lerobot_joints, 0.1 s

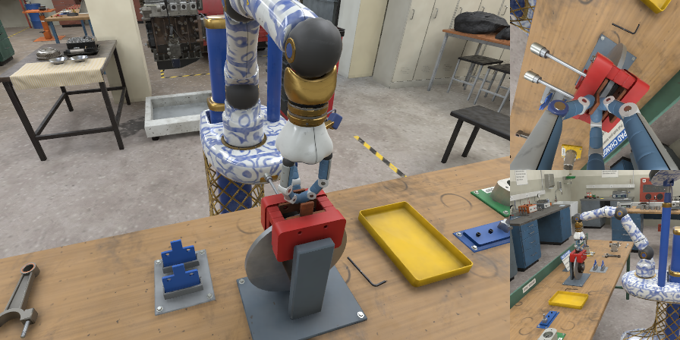R joints 14 29 17 75 -9 77 3, 575 -25 267, -1 0 -100, 100 0 -1, 0, tips 0 -8 146, 3 6 145, -7 6 143. Torso joints 521. Base. Camera 956 -216 608, -79 23 -56, 28 96 -1
{"j1.pos": 13.8, "j2.pos": 29.4, "j3.pos": 16.9, "j4.pos": 75.0, "j5.pos": -8.6, "j6.pos": 77.1, "j7.pos": 3.1, "grip.pos": 0, "thumb_x.pos": 0.0, "thumb_y.pos": -8.2, "thumb_z.pos": 146.0, "index_x.pos": 2.8, "index_y.pos": 6.0, "index_z.pos": 144.9, "middle_x.pos": -6.8, "middle_y.pos": 6.3, "middle_z.pos": 143.0, "t1.pos": 521.4, "forward.pos": 0.0, "left.pos": 0.0, "turn_left.pos": 0.0}

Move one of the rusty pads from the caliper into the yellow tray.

{"j1.pos": 13.5, "j2.pos": 28.8, "j3.pos": 16.9, "j4.pos": 71.5, "j5.pos": -8.3, "j6.pos": 81.0, "j7.pos": 2.8, "grip.pos": 31, "thumb_x.pos": 0.0, "thumb_y.pos": 26.1, "thumb_z.pos": 119.6, "index_x.pos": -30.2, "index_y.pos": -18.3, "index_z.pos": 106.9, "middle_x.pos": 24.4, "middle_y.pos": -14.9, "middle_z.pos": 111.2, "t1.pos": 521.8, "forward.pos": 0.0, "left.pos": 0.0, "turn_left.pos": 0.0}
